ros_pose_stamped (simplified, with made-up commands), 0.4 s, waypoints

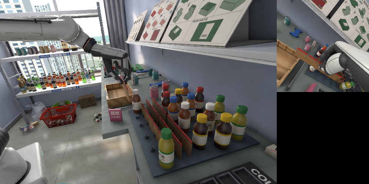R 606 -133 1029, 16 -11 -98, 90 -39 19, 0, tips 22 57 176, 34 75 177, 9 75 178, -14 61 79, -31 59 72. Base. Camera 291 -667 1219, 55 74 -39, 78 -63 -8
pose: {position: {x: 0.6058, y: -0.1328, z: 1.0291}, orientation: {x: 0.833, y: 0.544, z: 0.038, w: 0.088}}
gripper: {position: 0.0000}
thumb: {thumb_x: 0.0216, thumb_y: 0.0565, thumb_z: 0.1757}
index: {index_x: 0.0339, index_y: 0.0754, index_z: 0.1773}
middle: {middle_x: 0.0092, middle_y: 0.0748, middle_z: 0.1775}
ring: {ring_x: -0.0140, ring_y: 0.0608, ring_z: 0.0794}
little: {little_x: -0.0310, little_y: 0.0594, little_z: 0.0721}
base: {forward: 0.0000, left: 0.0000, turn_left: 0.000}

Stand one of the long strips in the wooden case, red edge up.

pose: {position: {x: 0.6755, y: -0.0022, z: 1.0212}, orientation: {x: 0.831, y: 0.551, z: 0.022, w: 0.073}}
gripper: {position: 0.0004}
thumb: {thumb_x: 0.0243, thumb_y: 0.0790, thumb_z: 0.1668}
index: {index_x: 0.0314, index_y: 0.0660, index_z: 0.1736}
middle: {middle_x: 0.0080, middle_y: 0.0640, middle_z: 0.1722}
ring: {ring_x: -0.0142, ring_y: 0.0611, ring_z: 0.0790}
little: {little_x: -0.0305, little_y: 0.0594, little_z: 0.0721}
